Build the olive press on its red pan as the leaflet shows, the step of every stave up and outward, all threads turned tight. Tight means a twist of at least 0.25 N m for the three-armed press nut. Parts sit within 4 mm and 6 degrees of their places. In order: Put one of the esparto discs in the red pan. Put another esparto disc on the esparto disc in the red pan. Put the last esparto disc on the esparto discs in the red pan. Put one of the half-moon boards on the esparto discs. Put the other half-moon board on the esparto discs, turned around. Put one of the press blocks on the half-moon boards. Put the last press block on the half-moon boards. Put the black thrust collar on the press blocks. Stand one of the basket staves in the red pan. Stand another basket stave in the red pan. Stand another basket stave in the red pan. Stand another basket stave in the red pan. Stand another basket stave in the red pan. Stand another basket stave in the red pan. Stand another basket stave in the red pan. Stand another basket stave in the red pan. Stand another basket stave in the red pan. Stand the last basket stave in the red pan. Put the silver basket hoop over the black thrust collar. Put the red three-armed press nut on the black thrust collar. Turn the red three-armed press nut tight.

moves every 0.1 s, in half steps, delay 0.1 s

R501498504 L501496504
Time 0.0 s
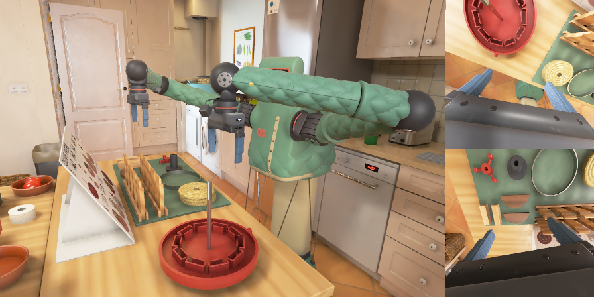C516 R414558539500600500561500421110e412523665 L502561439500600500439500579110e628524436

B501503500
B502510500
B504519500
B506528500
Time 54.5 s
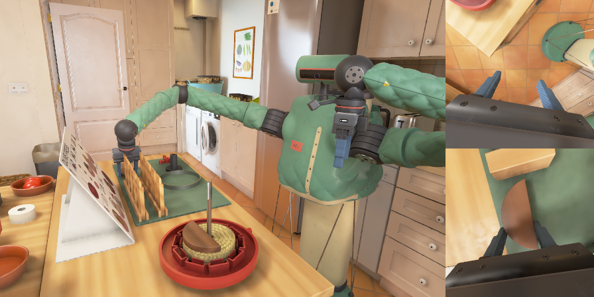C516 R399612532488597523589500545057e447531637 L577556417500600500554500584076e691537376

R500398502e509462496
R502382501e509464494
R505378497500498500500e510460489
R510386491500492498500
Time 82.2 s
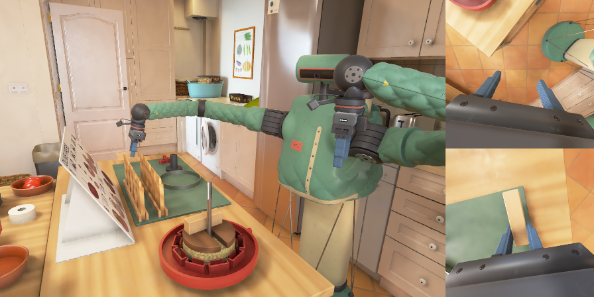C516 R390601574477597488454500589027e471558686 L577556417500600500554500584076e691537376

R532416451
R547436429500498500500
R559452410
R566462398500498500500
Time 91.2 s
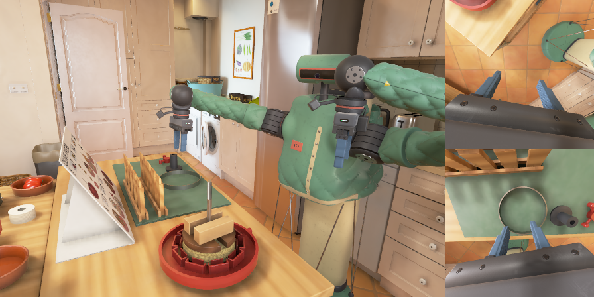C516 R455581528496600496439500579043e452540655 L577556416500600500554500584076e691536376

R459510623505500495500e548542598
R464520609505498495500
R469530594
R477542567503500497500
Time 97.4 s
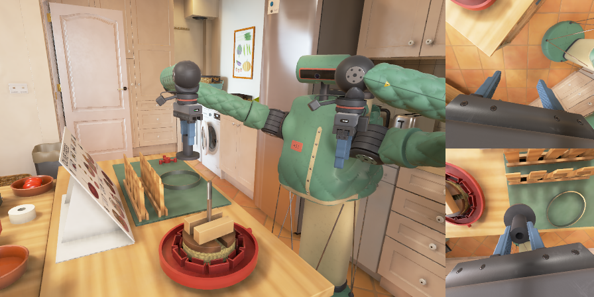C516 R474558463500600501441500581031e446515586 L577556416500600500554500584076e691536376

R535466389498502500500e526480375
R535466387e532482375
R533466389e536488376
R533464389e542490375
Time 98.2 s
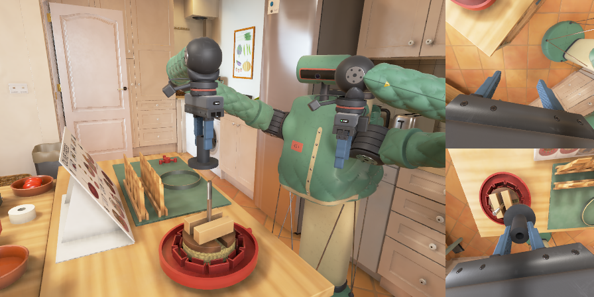C516 R490547413500600500442500582031e465507537 L577556416500600500554500584076e691536376

R519500432500502500500
R510510456
R502514481
R500508498
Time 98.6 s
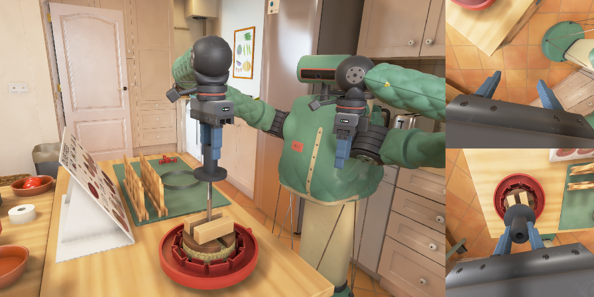C516 R494550401500600501443500582031e471509526 L577556416500600500554500584076e690536376

R497500505
hold
hold
hold
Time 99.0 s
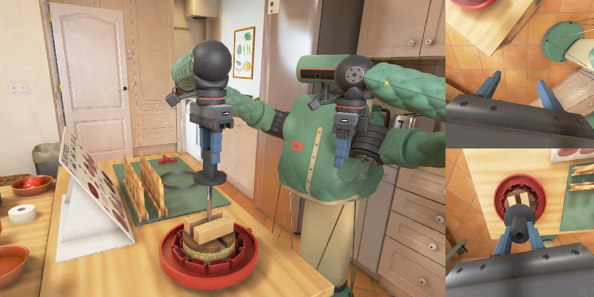C516 R493551401500600500443500582031e470510526 L577556416500600500554500584076e690536376

hold
hold
R499492506
R500492508
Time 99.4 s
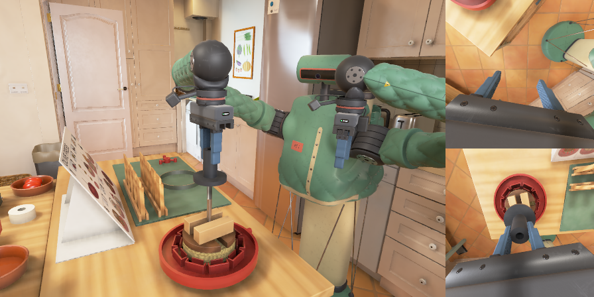C516 R493551401500600500443500582031e470510526 L577556416500600500554500584076e690536376

R500492508
hold
hold
hold
R501494504
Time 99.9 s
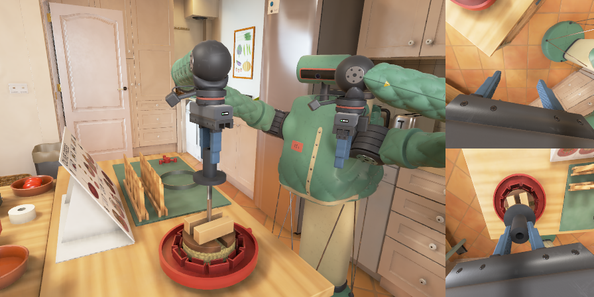C516 R493551402500600500443500582031e470510526 L577556416500600500554500584076e690536376

R501498504
R500502502
R500504502
R501502504
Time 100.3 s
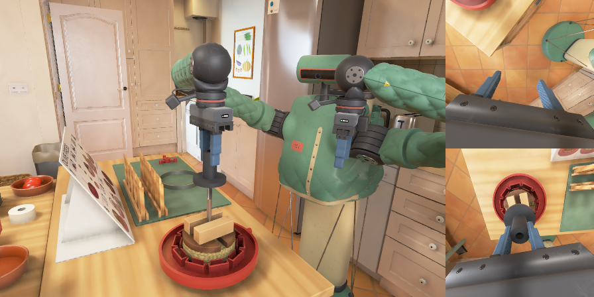C516 R493553401500600500443500582031e470510526 L577556416500600500554500584076e690536376

R501498504
R501494504
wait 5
R502492501
hold
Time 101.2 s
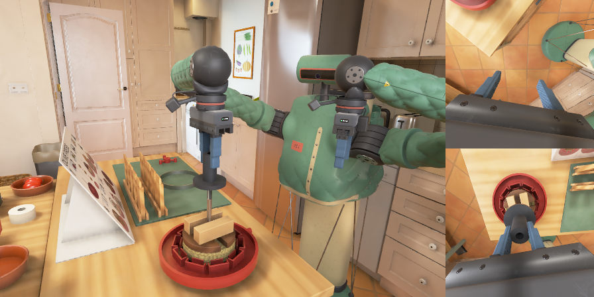C516 R493554401500600500443500582031e469511526 L577556416500600500554500584076e690536376

hold
hold
R501500504
R501510504
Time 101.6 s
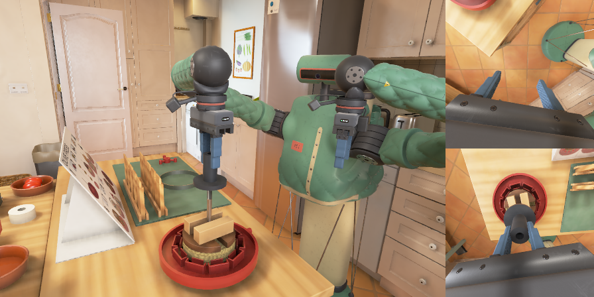C516 R493555401500600500443500582031e469511526 L577556416500600500554500584076e690536376

R501528504
R501546504
R501560504
R501564504
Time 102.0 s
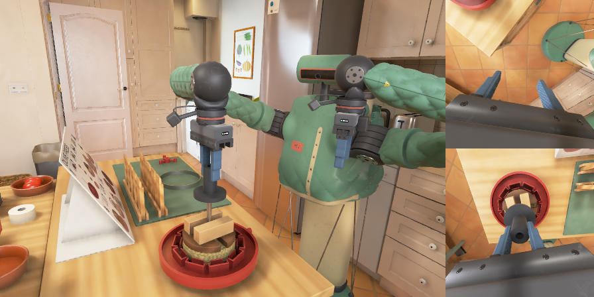C516 R493565401500600500443500582031e467516526 L577556416500600500554500584076e690536376

R501558504
R501542504
R501524504
R501512504
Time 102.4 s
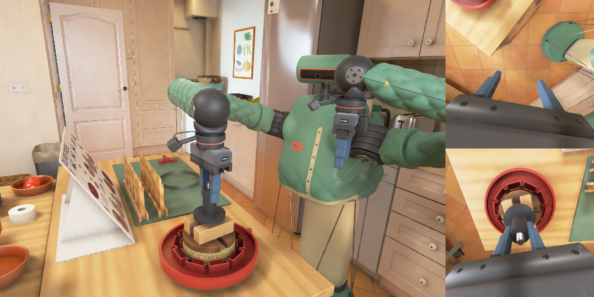C516 R493577401500600500443500582031e465522526 L577556416500600500554500584076e690536376

R501502504
R501498504
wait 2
R501502504500500502510
R501500504499500502509
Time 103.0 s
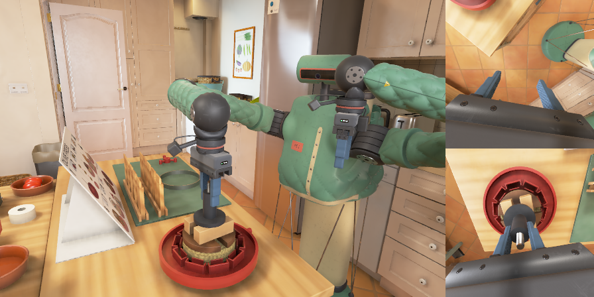C516 R493578401500600501443500582031e465522525 L577556416500600500554500584076e690536376

hold
R499496502
R500478502500500500500
R501456504
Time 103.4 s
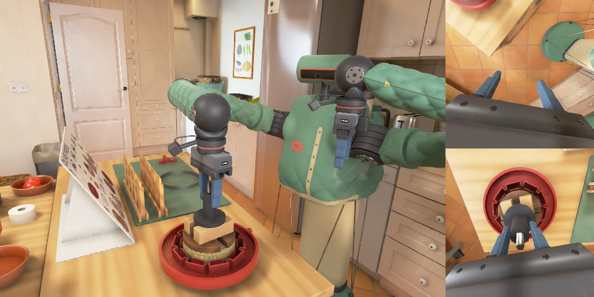C516 R493577401500600500443500582040e465521525 L577556416500600500554500584076e690536376

R501424504
R499402506500502500500
R493402514500510500500e522458497
R482414527500520500500
